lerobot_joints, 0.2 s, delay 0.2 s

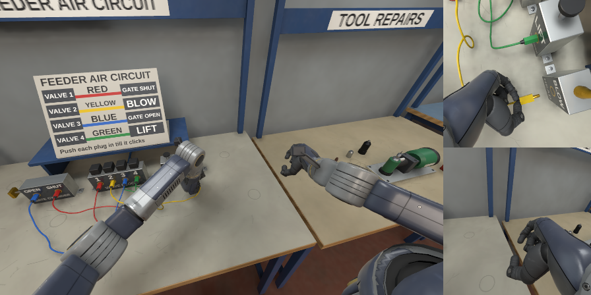R joints 95 87 -92 131 34 -53 101, 463 -321 202, 51 26 -82, 74 -62 26, 14, tips 17 26 106, 18 68 108, 7 43 74, -10 40 66, -21 39 60. L joints -6 60 -53 58 33 -91 157, 603 -58 39, 40 -56 -72, 9 -76 64, 0, tips 17 -37 106, 19 -54 107, 7 -45 63, -10 -43 56, -22 -42 51. Torso joints 589. Base. Camera 116 -23 601, 75 -20 -63, -25 -97 0
{"right_j1.pos": 95.3, "right_j2.pos": 86.7, "right_j3.pos": -92.4, "right_j4.pos": 130.9, "right_j5.pos": 34.4, "right_j6.pos": -53.5, "right_j7.pos": 100.5, "right_grip.pos": 15, "right_thumb_x.pos": 17.4, "right_thumb_y.pos": 26.2, "right_thumb_z.pos": 106.1, "right_index_x.pos": 17.6, "right_index_y.pos": 67.7, "right_index_z.pos": 107.8, "right_middle_x.pos": 6.6, "right_middle_y.pos": 43.2, "right_middle_z.pos": 73.9, "right_ring_x.pos": -9.8, "right_ring_y.pos": 40.0, "right_ring_z.pos": 66.0, "right_little_x.pos": -21.5, "right_little_y.pos": 39.2, "right_little_z.pos": 59.5, "left_j1.pos": -6.0, "left_j2.pos": 60.3, "left_j3.pos": -52.6, "left_j4.pos": 58.0, "left_j5.pos": 32.6, "left_j6.pos": -90.7, "left_j7.pos": 157.2, "left_grip.pos": 0, "left_thumb_x.pos": 17.4, "left_thumb_y.pos": -37.3, "left_thumb_z.pos": 105.9, "left_index_x.pos": 19.5, "left_index_y.pos": -53.8, "left_index_z.pos": 107.5, "left_middle_x.pos": 6.7, "left_middle_y.pos": -44.8, "left_middle_z.pos": 62.5, "left_ring_x.pos": -9.7, "left_ring_y.pos": -42.5, "left_ring_z.pos": 56.1, "left_little_x.pos": -22.1, "left_little_y.pos": -42.1, "left_little_z.pos": 50.8, "t1.pos": 588.6, "forward.pos": 0.0, "left.pos": 0.0, "turn_left.pos": 0.0}

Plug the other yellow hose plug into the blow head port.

{"right_j1.pos": 95.3, "right_j2.pos": 86.7, "right_j3.pos": -92.4, "right_j4.pos": 131.0, "right_j5.pos": 34.4, "right_j6.pos": -53.5, "right_j7.pos": 100.5, "right_grip.pos": 15, "right_thumb_x.pos": 17.4, "right_thumb_y.pos": 26.3, "right_thumb_z.pos": 106.3, "right_index_x.pos": 17.3, "right_index_y.pos": 67.3, "right_index_z.pos": 107.6, "right_middle_x.pos": 6.6, "right_middle_y.pos": 43.3, "right_middle_z.pos": 74.0, "right_ring_x.pos": -9.8, "right_ring_y.pos": 39.9, "right_ring_z.pos": 66.1, "right_little_x.pos": -21.2, "right_little_y.pos": 39.1, "right_little_z.pos": 59.7, "left_j1.pos": -8.8, "left_j2.pos": 64.7, "left_j3.pos": -49.9, "left_j4.pos": 47.4, "left_j5.pos": 36.8, "left_j6.pos": -90.0, "left_j7.pos": 150.7, "left_grip.pos": 0, "left_thumb_x.pos": 17.7, "left_thumb_y.pos": -41.0, "left_thumb_z.pos": 104.2, "left_index_x.pos": 19.2, "left_index_y.pos": -50.5, "left_index_z.pos": 105.7, "left_middle_x.pos": 6.7, "left_middle_y.pos": -44.8, "left_middle_z.pos": 63.2, "left_ring_x.pos": -9.9, "left_ring_y.pos": -42.2, "left_ring_z.pos": 56.1, "left_little_x.pos": -21.8, "left_little_y.pos": -42.1, "left_little_z.pos": 50.9, "t1.pos": 588.6, "forward.pos": -0.1, "left.pos": -0.1, "turn_left.pos": 0.0}
